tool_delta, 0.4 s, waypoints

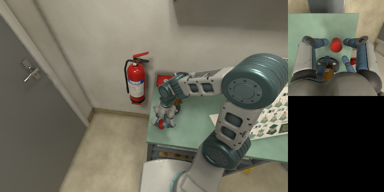R 107 662 362, 0 100 0, -60 0 80, 66, tips 0 -42 157, 43 0 157, 0 43 157, -43 0 157. Base. Camera 1560, 0 78 63, 100 0 0

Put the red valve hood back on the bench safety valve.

R500501542500500500485t500509500i492500500m500492500r507500500 B500500500
